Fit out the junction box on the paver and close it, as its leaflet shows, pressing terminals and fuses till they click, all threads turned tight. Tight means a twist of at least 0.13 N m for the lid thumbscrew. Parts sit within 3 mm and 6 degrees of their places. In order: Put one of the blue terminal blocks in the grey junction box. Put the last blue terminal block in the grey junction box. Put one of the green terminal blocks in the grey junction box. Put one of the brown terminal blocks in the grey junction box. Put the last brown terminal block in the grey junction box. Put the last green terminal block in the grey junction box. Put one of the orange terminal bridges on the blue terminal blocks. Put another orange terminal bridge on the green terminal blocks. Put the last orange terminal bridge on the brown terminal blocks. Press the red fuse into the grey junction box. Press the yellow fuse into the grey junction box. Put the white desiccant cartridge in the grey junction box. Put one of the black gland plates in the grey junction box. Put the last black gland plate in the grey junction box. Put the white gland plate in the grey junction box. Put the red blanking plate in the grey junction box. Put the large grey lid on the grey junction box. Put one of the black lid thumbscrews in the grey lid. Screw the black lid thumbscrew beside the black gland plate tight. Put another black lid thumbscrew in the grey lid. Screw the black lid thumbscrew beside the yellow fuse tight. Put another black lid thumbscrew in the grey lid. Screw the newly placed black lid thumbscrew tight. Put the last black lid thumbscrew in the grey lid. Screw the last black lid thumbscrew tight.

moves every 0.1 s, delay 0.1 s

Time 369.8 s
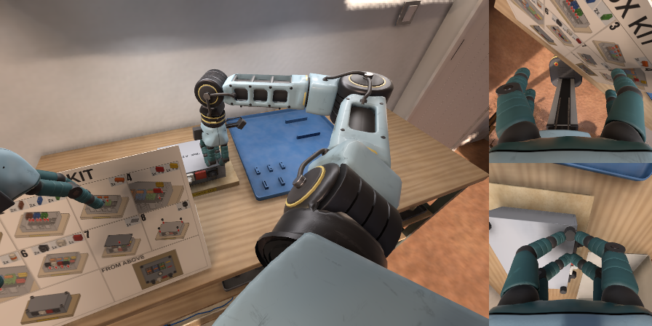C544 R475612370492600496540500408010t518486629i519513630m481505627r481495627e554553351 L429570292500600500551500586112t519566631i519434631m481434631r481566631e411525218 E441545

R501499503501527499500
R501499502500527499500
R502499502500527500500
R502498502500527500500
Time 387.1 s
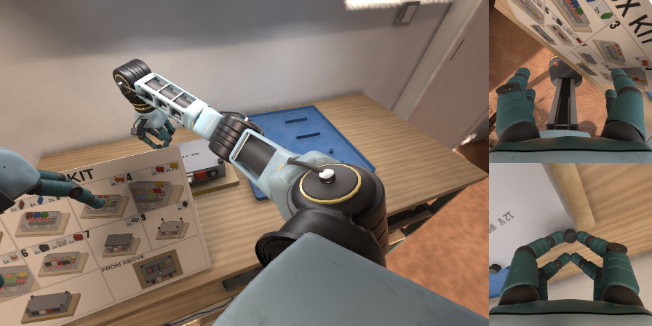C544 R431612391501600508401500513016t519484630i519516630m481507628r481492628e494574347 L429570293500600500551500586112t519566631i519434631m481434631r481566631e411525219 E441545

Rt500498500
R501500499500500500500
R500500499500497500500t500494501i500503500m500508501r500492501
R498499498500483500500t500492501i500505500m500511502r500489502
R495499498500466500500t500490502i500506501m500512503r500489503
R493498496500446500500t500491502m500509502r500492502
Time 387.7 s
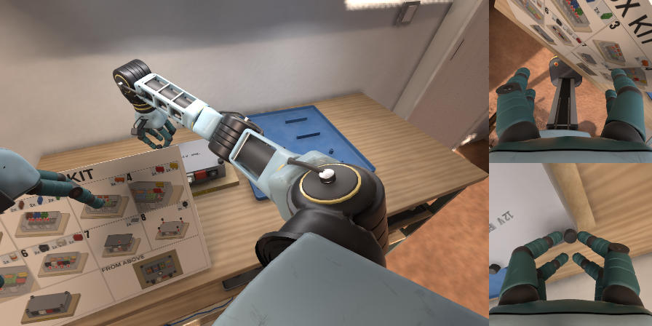C544 R430612391501600508400500506024t519479630i519519630m481515629r481485629e494574347 L429570293500600500551500586112t519566631i519434631m481434631r481566631e411525219 E441545

R491498495500433500500t499493502r500495502
R491498493500424500500t499495501r500496501
R491498491500420501500m500502501
R493498489500419501500t500499500
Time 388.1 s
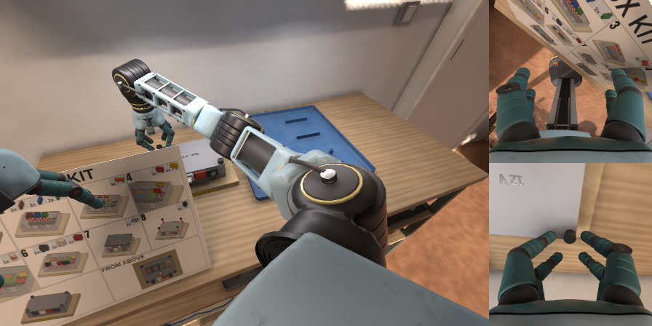C544 R428612390496600507413500450034t518472632i519522631m481521631r481479631e494572348 L429570293500600500551500586112t519566631i519434631m481434631r481566631e411525219 E441545

R495498487500419501500t500501500
R499497486500419500500t500506500
R501497486500418500500e500497500
R504498486500418500500t500505499
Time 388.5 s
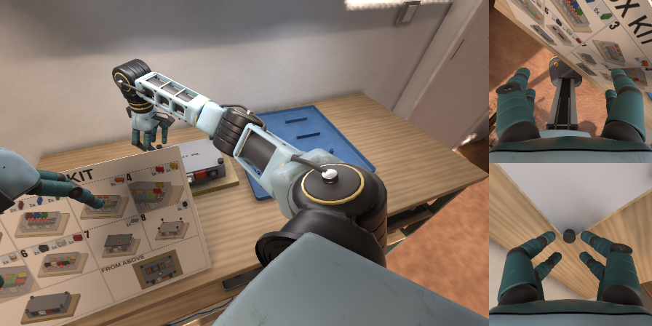C544 R426612387492600501481500402034t518472632i519522631m481522631r481478631e496571349 L429570292500600500551500586112t519566631i519434631m481434631r481566631e411525219 E441545

R506498487500418501500
R508499489500418500500
R510499491500419500500t500501500
R511499493500419500500
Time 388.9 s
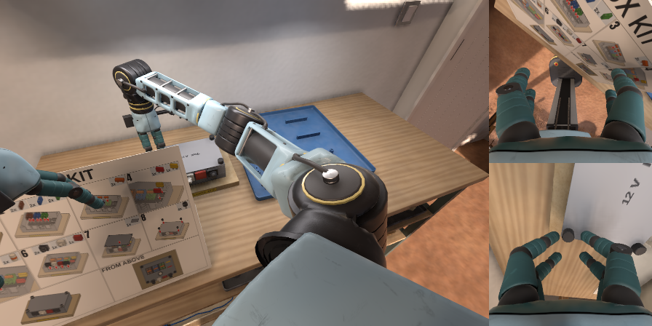C544 R427611383494600495563500422029t518477631i519522631m481522631r481478631e497570349 L429570292500600500551500586112t519566631i519434631m481434631r481566631e411525219 E441545

R513499495500419500500
R513499498500418500500
R513499500500418500500
R512499503500418500500
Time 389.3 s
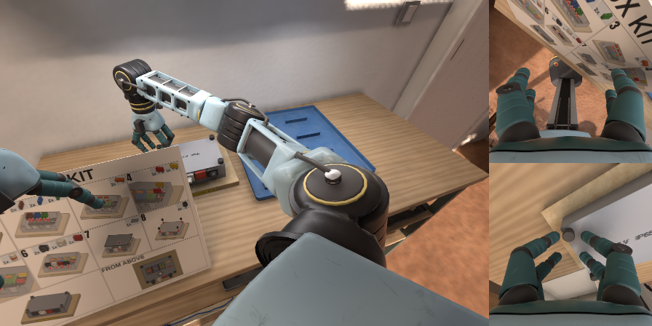C544 R431611382500600492600500497028t518478631i519522631m481522631r481478631e498568350 L429570292500600500551500586112t519566631i519434631m481434631r481566631e411525219 E441545

R511499505500418500500
R509498507500418500500
R508499509500419499500
R505499510500419499500e496496499
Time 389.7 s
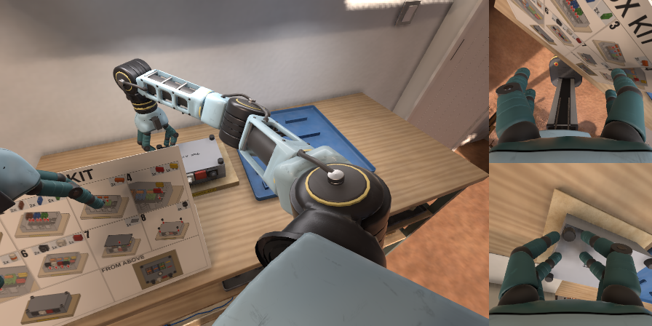C544 R434611384507600495558500582028t518478631i519522631m481522631r481478631e498565351 L429570292500600500551500586112t519566631i519434631m481434631r481566631e411525219 E441545

R502499511500419499500
R499499510500418500500
R497499510500420500500i500499500m500498499r500501500
R496498508500428500500t500505498i500493498m500491497r500507498
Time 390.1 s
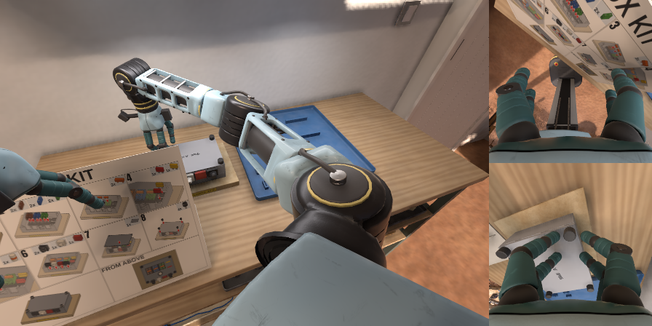C544 R435611387508600501487500599028t518478631i519522631m481522631r481478631e498565351 L429570292500600500551500586112t519566631i519434631m481434631r481566631e411525219 E441545

R495499506500439500500t501500500i500499500m500498500r500501500
R497499503500459500500t500506498i500491497m500490497r500509497
R498499501t500498501i500502501m500502501r500499501
Rt500500501m500503501r500498501
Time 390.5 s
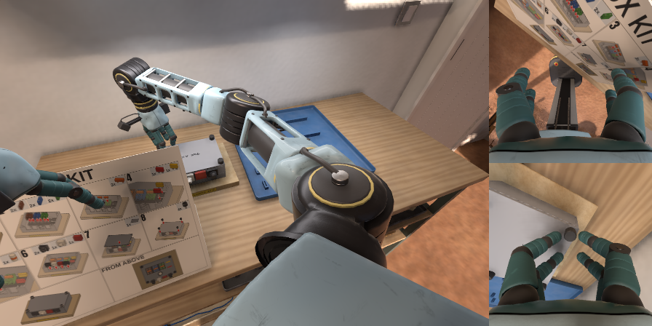C544 R433611390506600506424500565020t519481630i519517630m481516630r481483630e498563352 L429570292500600500551500586112t519566631i519434631m481434631r481566631e411525219 E441545

hold
Ri500502501
hold
hold
R501499498t500503499i500497499m500496499r500503499
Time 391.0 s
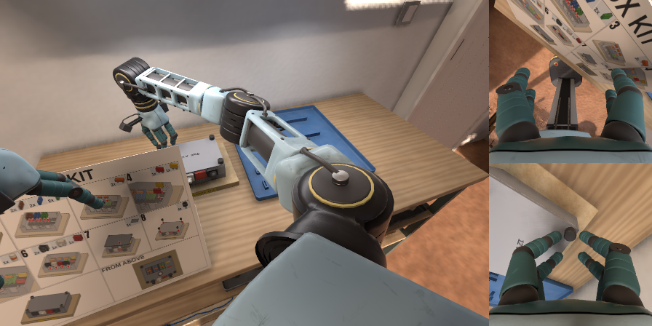C544 R433611390505600506421500562025t519480631i519521631m481520631r481480631e498563352 L429570292500600500551500586112t519566631i519434631m481434631r481566631e411525219 E441545

R502500498t500508498i500489497m500489497r500511497
Rt500505500i500495500m500495500r500505500
Rt500503501i500497501m500497501r500503501
R501499498t500497501i500503501m500499502r500501502
Rt500505498i500491497m500492497r500507497
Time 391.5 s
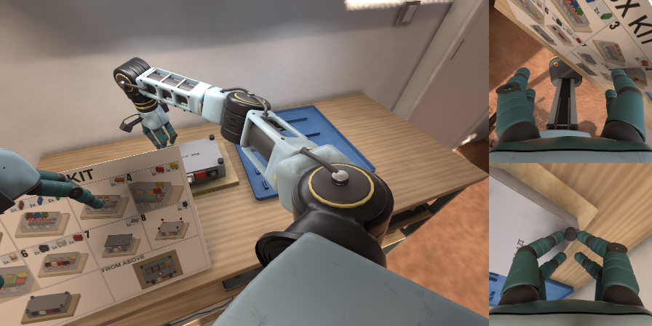C544 R433611390505600506421500562016t519484631i519517631m481514631r481485631e499563352 L429570292500600500551500586112t519566631i519434631m481434631r481566631e411525219 E441545

Rt500516493i500476489m500477489r500522489
R501499498500502500500t500520491i500470485m500473485r500527485
R503498496500516500500t500513495i500479491m500487493r500514493
R504498494500534500500i500480491r500511495
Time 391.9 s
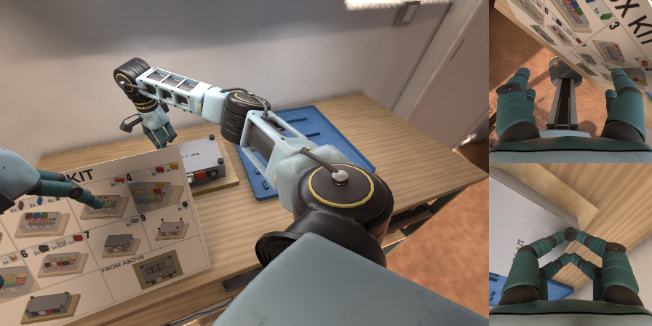C544 R433612390505600506422500563011t519487630i519514630m481505628r481494627e499563352 L429570292500600500551500586112t519566631i519434631m481434631r481566631e411525218 E441545

R505498491500554500500
R505499488500567500500t500514494i500477489m500487493r500514493
R504499487500576500500t500516493i500475487m500484491r500517491
R502499486500579500500t500518491i500473485m500482489r500519489
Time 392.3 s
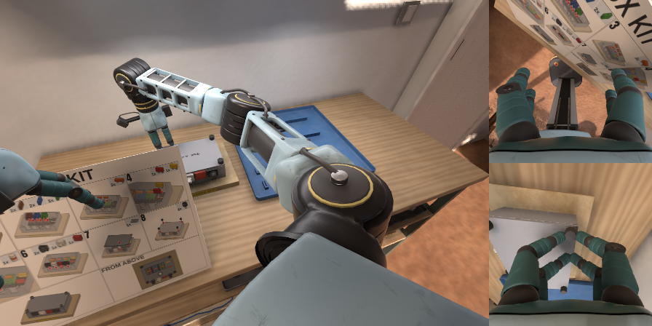C544 R435612388508600503466500594011t518486630i519514630m481505628r481494628e499564352 L429570292500600500551500586112t519566631i519434631m481434631r481566631e411525218 E441545

R499499486500581500500t500520490i500471483m500480487r500521487
R497498486500581500500t500521489i500469481m500478485r500522485e495508497
R495498488500582500500e495509496
R493498490500582500500i500469482r500522486
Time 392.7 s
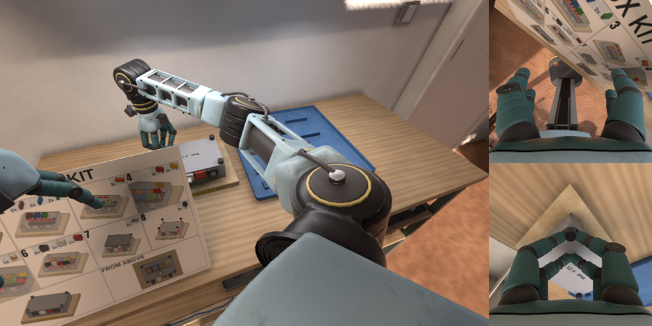C544 R434612384507600495557500582011t518487630i519514630m481505627r481495627e498566351 L429570293500600500551500586112t519566631i519434631m481434631r481566631e411525219 E441545

R491498492500582500500
R490498494500582500500
R489498497500582500500
R489498499500582500500
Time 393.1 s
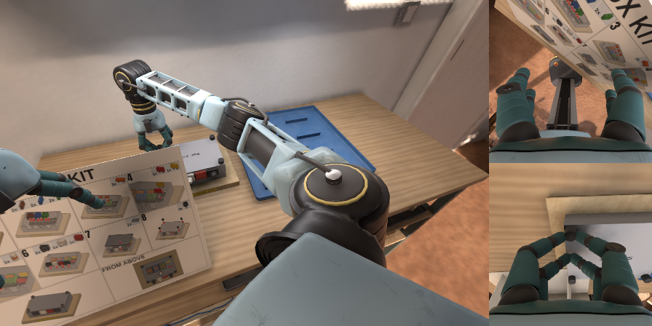C544 R431612382502600492598500520011t518487630i519514630m481505627r481495627e498568350 L429570293500600500551500586112t519566631i519434631m481434631r481566631e411525219 E441545

R490498502500582500500
R491498505501582500500
R493498507501582500500
R495498508501582500500
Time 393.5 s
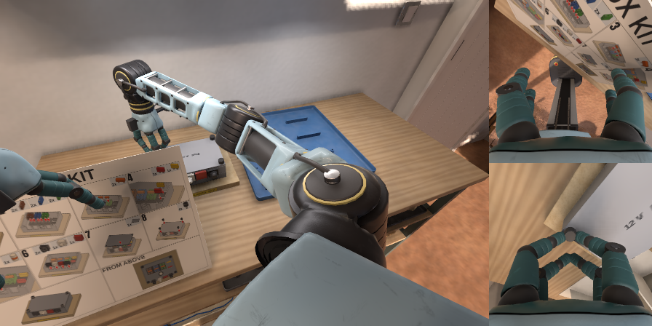C544 R428612383495600493579500439011t518487630i519514630m481505627r481495627e497569350 L429570292500600500551500586112t519566631i519434631m481434631r481566631e412525219 E441545

R497498510500582500500e495506495
R500498510500582500500
R503498511500582500500
R505498510500582500500
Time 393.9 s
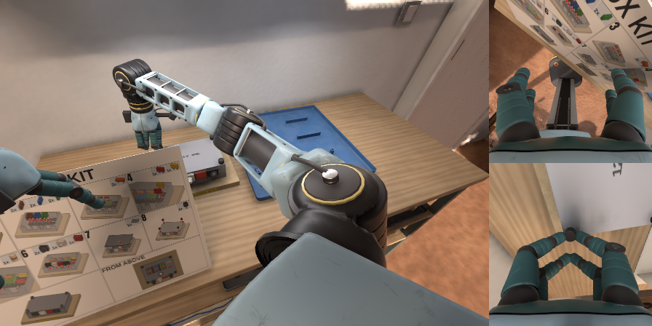C544 R426612386492600499505499400011t518487630i519514630m481505627r481495627e496571349 L429570292500600500551500586112t519566631i519434631m481434631r481566631e412525218 E441545

R508498509501582500500
R510498508501582500500i499469481
R512498505500582500500
R513498503500581500500
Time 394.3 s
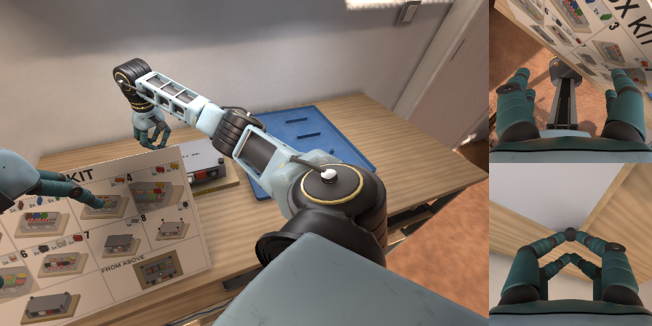C544 R427612390494600506427500432011t518487630i519514630m481505627r481495627e496572348 L429570292500600500551500586112t519566631i519434631m481434631r481566631e412525218 E441545

R513498501500572500500
R511498499500560499500t501516493i499475487m500482490r500517490
R508498498500541499500t500505498i500491497m500494497r500506497
Rt500499500i500501500m500501500r500499500
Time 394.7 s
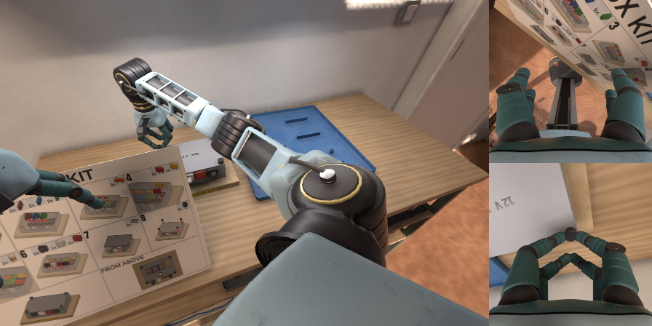C544 R430612391500600508400500500011t518487630i519514630m481505628r481495627e495573347 L429570292500600500551500586112t519566631i519434631m481434631r481566631e411525218 E441545

R503498497t500497500i500503500m500503500r500497500
Rt500496500i500503500m500504500r500497500
hold
Rt500499500i500501499r500498500
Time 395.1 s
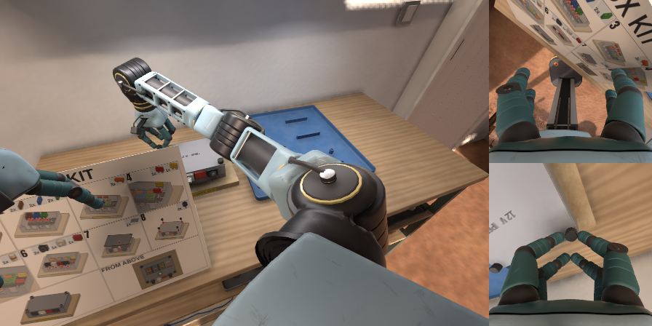C544 R431611391501600508401500513019t518482630i519518631m481509628r481491628e494573347 L429570292500600500551500586112t519566631i519434631m481434631r481566631e411525219 E441545

hold
R500499499500497500500t500497501i500503500m500508502r500492502
R498499498500483500500t500496500i500504500m500510502r500490502
R495499498500466500500t501496501m500511503r500490503
R493499497500446500500r500493502e499499499
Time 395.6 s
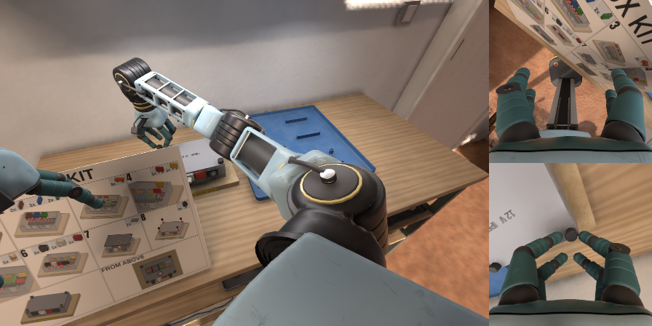C544 R431611391501600508400500509023t518481631i519520631m481514629r481486629e494573347 L429570292500600500551500586112t519566631i519434631m481434631r481566631e411525219 E441545

R491499495500433500500t501498500m500505501r500495501
R490499493500424500500t500499500
R491498491501420501500
R493498489500419501500
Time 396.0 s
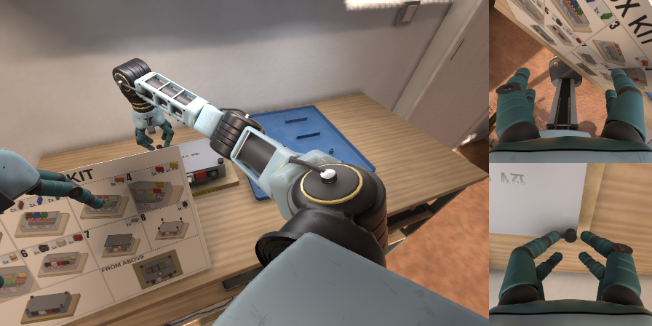C544 R428612390496600507414500449028t519478631i519522630m481522631r481479631e494572348 L429570292500600500551500586112t519566631i519434631m481434631r481566631e411525219 E441545

R495498487500419501500
R498498486500419500500
R500499486500418500500
R503499486500418500500
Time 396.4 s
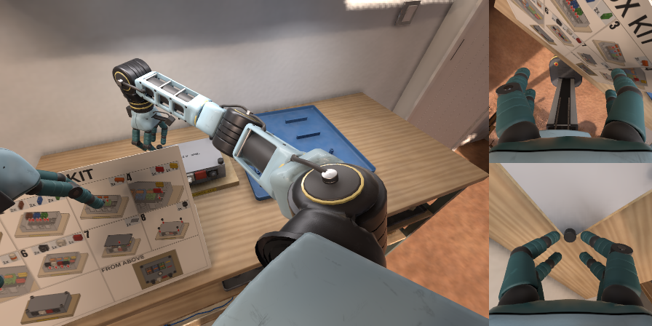C544 R426611387492600500493500400028t519478631i519522630m481522631r481478631e496571349 L429570292500600500551500586112t519566631i519434631m481434631r481566631e411525219 E441545

R506499487500418500500
R508499488500418500500
R510499490500418500500
R511499492500419500500
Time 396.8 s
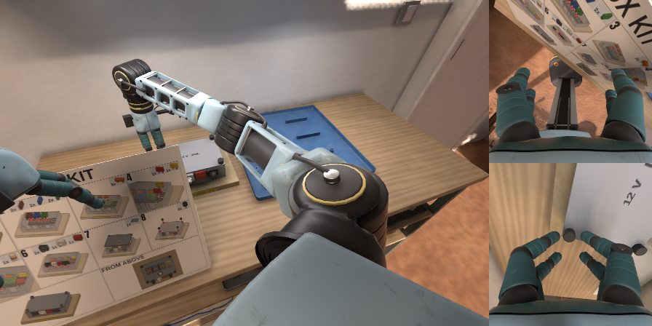C544 R427611383494600495564500423028t519478631i519522630m481522631r481478631e497570350 L429570292500600500551500586112t519566631i519434631m481434631r481566631e411525219 E441545

R513498495500419500500
R513498497500419500500e499496501
R514499500500418500500e500497501
R512499502499418500500
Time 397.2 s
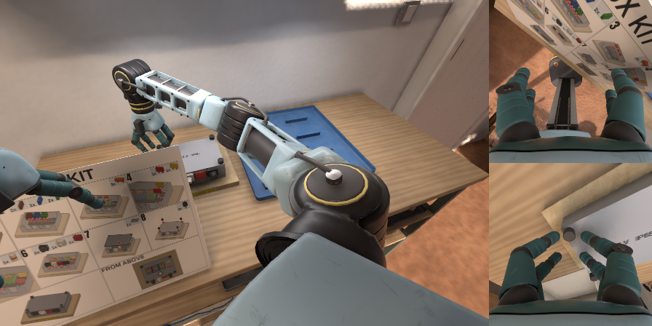C544 R431611382500600492600500498028t519478631i519522630m481522631r481478631e498568350 L429570292500600500551500586112t519566631i519434631m481434631r481566631e411525219 E441545

R511499505499418500500
R510499507500418500500
R508499509500418500500
R505499510500418500500
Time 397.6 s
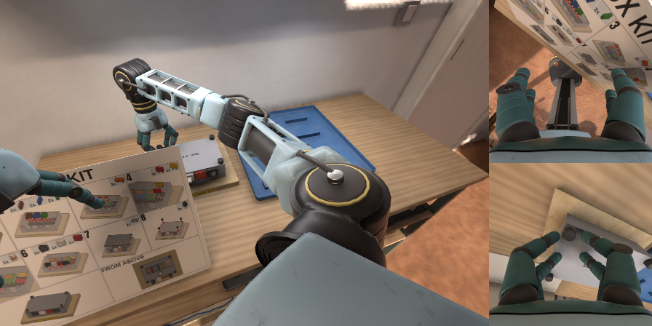C544 R434611384506600494566500575028t519478631i519522630m481522631r481478631e498566351 L429570292500600500551500586112t519566631i519434631m481434631r481566631e411525219 E441545

R503498511500419500500
R500499510500419500500
R498499510500420500500i500501500
R496499508501428500500t500505499i500493498m500492498r500508498
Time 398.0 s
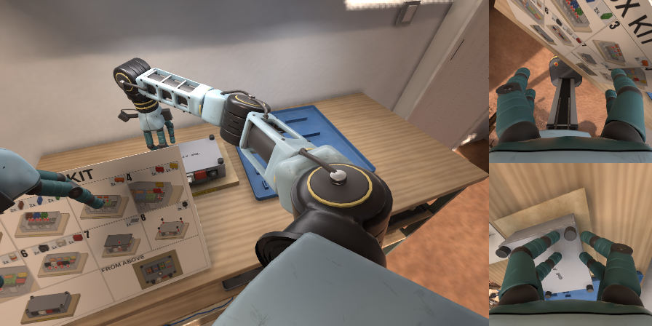C544 R435611387508600501485500599028t519478631i519522630m481522631r481478631e499564352 L429570292500600500551500586112t519566631i519434631m481434631r481566631e411525219 E441545

R496499506501439500500t500502500i500498500m500498500r500502500
R497498503501459500500t500507498i500489497m500489497r500511497
Rt500499501i500502501m500501501r500498501
Ri500502501m500503501
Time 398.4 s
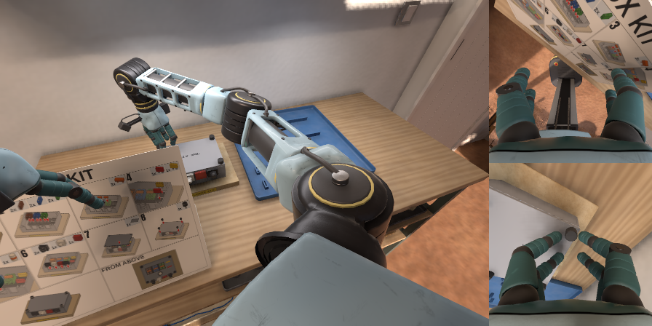C544 R434611390505600506426500567021t519481630i519518630m481518630r481482630e499563352 L429570292500600500551500586112t519566631i519434631m481434631r481566631e411525219 E441545

R500499499500497500500i500504502
hold
hold
hold
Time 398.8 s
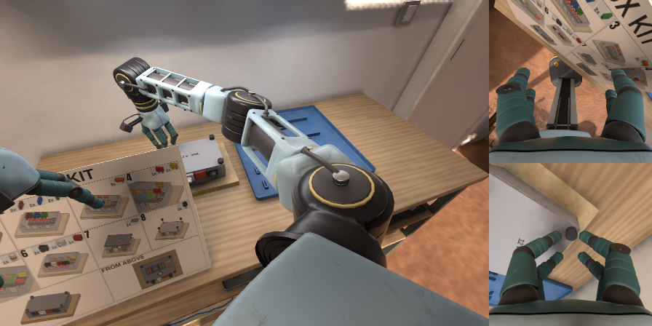C544 R433611390505600507420500561025t519480631i519521631m481520631r481480631e499563352 L429570292500600500551500586112t519566631i519434631m481434631r481566631e411525219 E441545

hold
Rt500503499i500496499m500497499r500503499
Rt500507498i500490497m500491498r500508498
Rt500505500i500494500m500495500r500504500
Rt500504501r500503501
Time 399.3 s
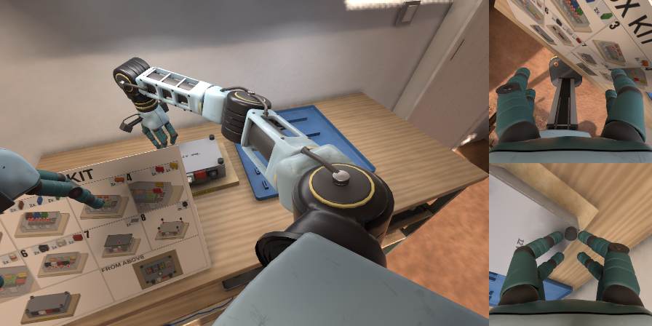C544 R433611390505600507421500561016t519485630i519516630m481515630r481485630e499563352 L429570292500600500551500586112t519566631i519434631m481434631r481566631e411525219 E441545

Rt500500501i500502501m500498501r500502501
R501500498t500498500m500497501r500503501
Rt500508497i500488495m500490496r500510496
Rt500520491i500470485m500474486r500526486
Rt500529484i500458472m500463473r500537474
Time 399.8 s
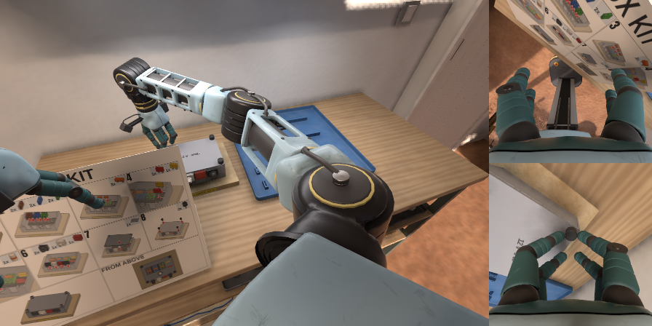C544 R433611390505600507421500561016t519485631i519517631m481512631r481488631e499563352 L429570292500600500551500586112t519566631i519434631m481434631r481566631e411525219 E441545

Ri500461474m500471479r500529479
R502498497500509500500t500525486i500463476m500474482r500526482
R503498495500525500500t500523488i500465478m500476484r500523484
R505498493500544500500t500522489i500466480m500477485r500522485
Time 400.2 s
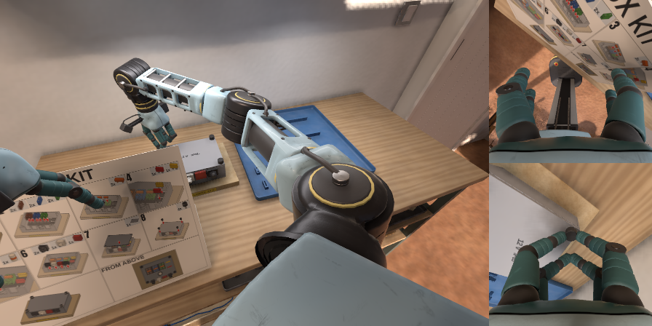C544 R433612390505600507423500564011t518488630i519515630m481505627r481495627e499563352 L429570292500600500551500586112t519566631i519434631m481434631r481566631e411525218 E441545

R506498490500561500500t500519490i500469483m500481488r500519488
R505498488500572500500t500516493i500475487m500486492r500514492e495506497
R503498486500578500500t500518492i500472485m500483490r500517490e495509496
R501499486500581500500t500520490i500469483m500480488r500519488e495509496
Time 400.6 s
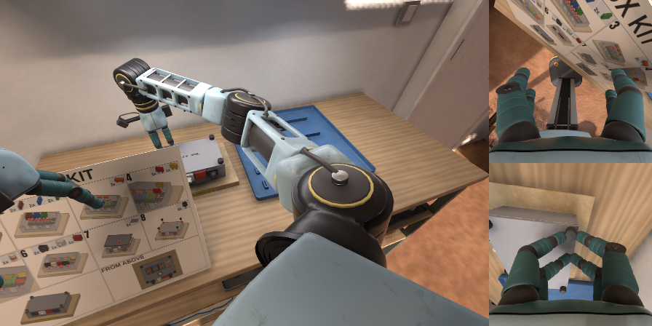C544 R435611388508600502474500597011t518487630i519514630m481505627r481495627e499565352 L429570292500600500551500586112t519566631i519434631m481434631r481566631e411525218 E441545

R498499486500582500500t501521489i500468482m500479487r500520487
R496499487500582500500t501521490i500469483r500520488
R494498489500582500500t501520490m500480488
R492499491500582500500i500470483r500519488
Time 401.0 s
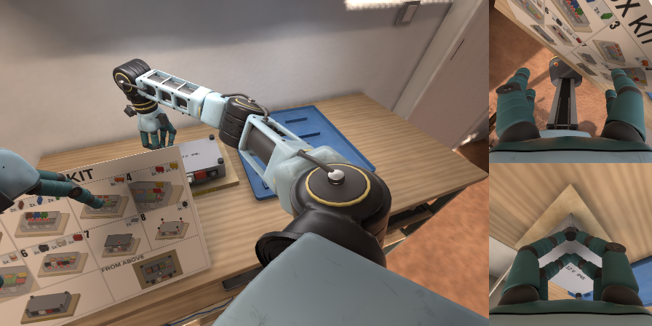C544 R434611384507600496547500588011t518487630i519514630m481505627r481495627e498566351 L429570292500600500551500586112t519566631i519434631m481434631r481566631e411525219 E441545

R490499493500582500500
R490499496500582500500
R489499498500582500500i500471484m500481489r500518489
R490498501500582500500
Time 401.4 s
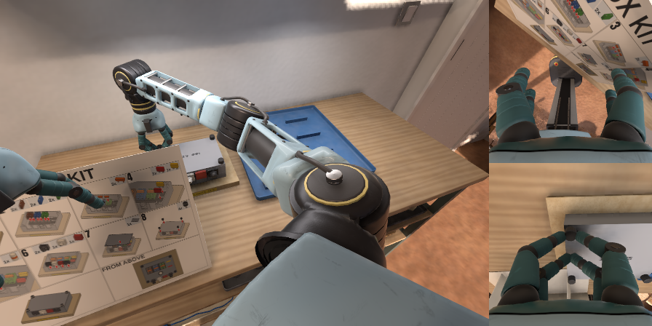C544 R431612382502600492598500521011t519487630i519514630m481505627r481495627e498568351 L429570293500600500551500586112t519566631i519434631m481434631r481566631e411525219 E441545

R490499503501582500500
R492498506501582500500
R494498507501582500500e495506496
R496498509500582500500
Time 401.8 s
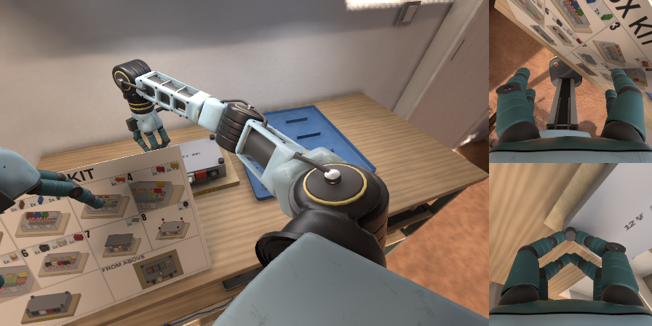C544 R427612383495600494573500431011t519487630i519514630m481505627r481495627e497569350 L429570292500600500551500586112t519566631i519434631m481434631r481566631e412525219 E441545

R499498510500582500500
R501498510500582500500
R504498510501582500500
R506498509501582500500
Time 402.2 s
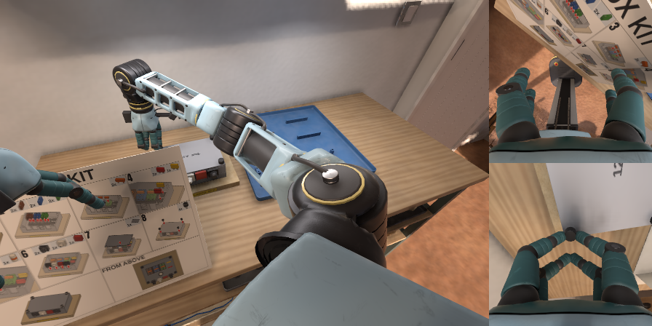C544 R426612386492600499506499400011t518487630i519514630m481505627r481495627e496571348 L429570292500600500551500586112t519566631i519434631m481434631r481566631e412525218 E441545

R509498508501582500500
R511498506500582500500
R512498504500582500500
R513498502500577500500e492505495
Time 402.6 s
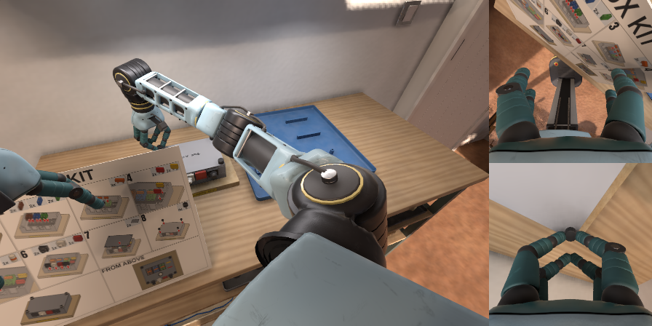C544 R428612390495600507420500439011t518487630i519514631m481505627r481495627e496572348 L429570292500600500551500586112t519566631i519434631m481434631r481566631e411525218 E441545

R512498500500568500500t500519491m500482489
R510498498500551500500t500510496i500484493m500490495r500509495
R506498497500531499500t500499500i500499500m500499500r500499500
R504498497500515499500t500498500i500502500m500502500r500498500
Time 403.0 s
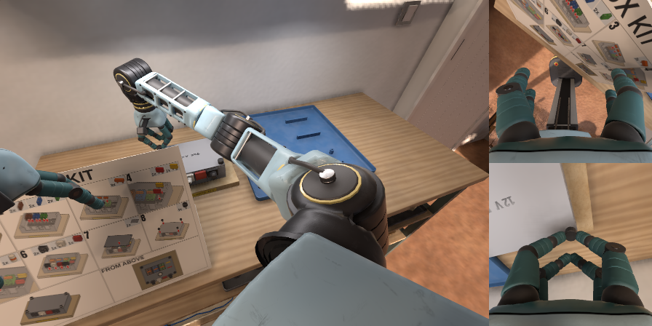C544 R430612391499600508400499499011t518487630i519514631m481505627r481495627e495574347 L429570292500600500551500586112t519566631i519434631m481434631r481566631e411525218 E441545

Rt500496500i500504500m500504500r500496500
Rt500496500m500504500
Rt500497500
Rt500499500m500505501r500496501
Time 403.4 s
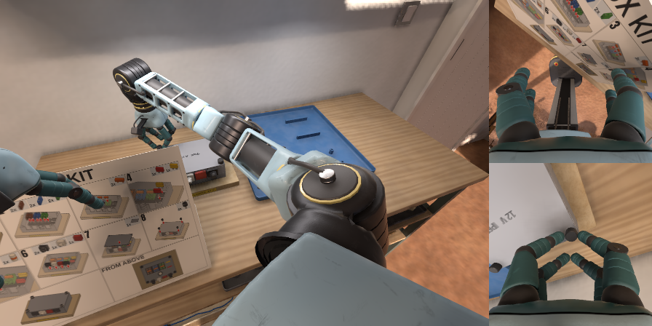C544 R431611391501600508401500512020t518483630i519519631m481509628r481491628e494574347 L429570292500600500551500586112t519566631i519434631m481434631r481566631e411525219 E441545

Rt500499500m500507502r500494502
R499499498500491500500t500496501i500503500m500510503r500490503
R497499498500476500500m500509502r500490502
R494499497500457500500i500503500m500507502r500492502
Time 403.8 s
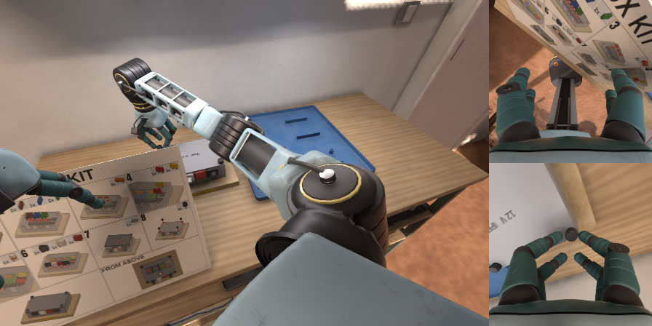C544 R431612391501600508401500511022t518481631i519520631m481515629r481486629e494574347 L429570292500600500551500586112t519566631i519434631m481434631r481566631e411525219 E441545

R492499497500441500500
R491499494500431500500
R491498492500426501500m500502500
R492498490500423501500
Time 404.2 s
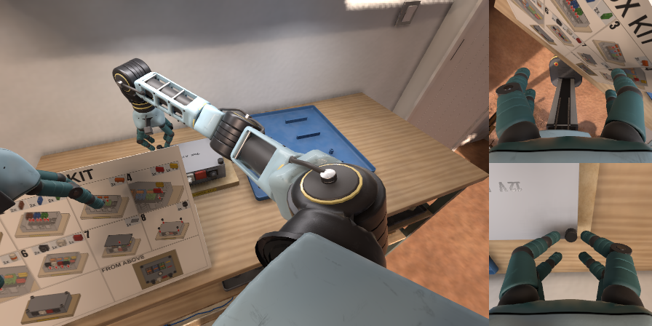C544 R429612391497600507409500459028t518478631i519522631m481521631r481478631e495573348 L429570292500600500551500586112t519566631i519434631m481434631r481566631e411525219 E441545

R494498489500422501500
R496499488500422500500
R498499487500422500500
R501499487500422500500
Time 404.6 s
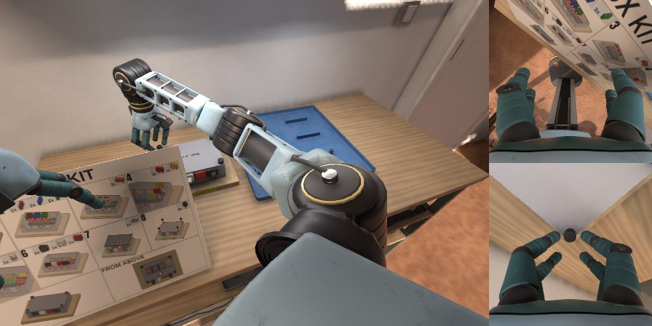C544 R426611388492600502467500406028t518478631i519522631m481523631r481478631e496571349 L429570292500600500551500586112t519566631i519434631m481434631r481566631e411525219 E441545

R503499487500422501500
R506499487500422501500e500499501
R508499488500422500500
R510499490500422500500
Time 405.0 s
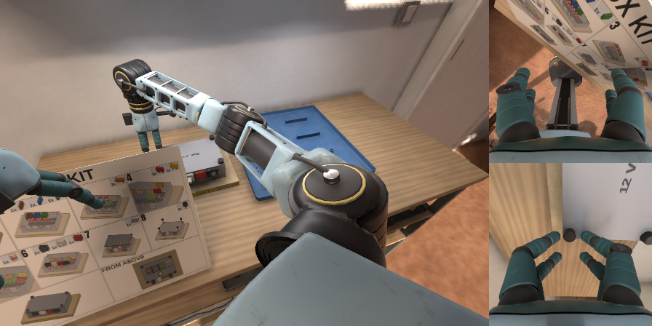C544 R426611384493600496547500412028t518478631i519522631m481523631r481478631e497570350 L429570292500600500551500586112t519566631i519434631m481434631r481566631e411525219 E441545

R511499492500422500500
R512499495500422500500
R512499497500422500500
R512499499500427500500t500503499i500496499m500496499r500504499
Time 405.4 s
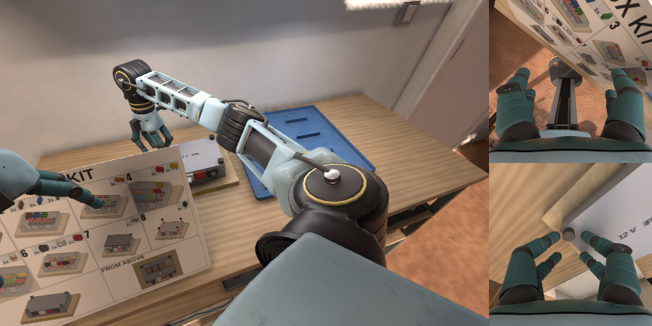C544 R430611382499600492599500485028t518478631i519522631m481523631r481478631e498568350 L429570292500600500551500586112t519566631i519434631m481434631r481566631e411525219 E441545

R510499501500436500500t500507498i500491498m500491498r500509498
R508499501500451500500t500503499i500497499m500497499r500503499
R505499500500470500500t500499501i500501501m500501501r500499501
Rm500503501
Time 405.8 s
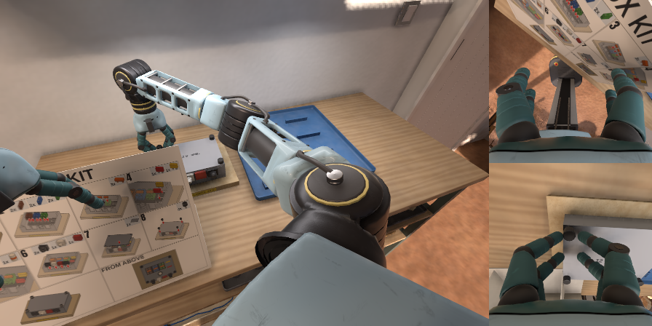C544 R433611382504600493590500545018t518482630i519517630m481517630r481483630e498567351 L429570292500600500551500586112t519566631i519434631m481434631r481566631e411525219 E441545

Rr500497501
Rt500499500i500501500
hold
hold
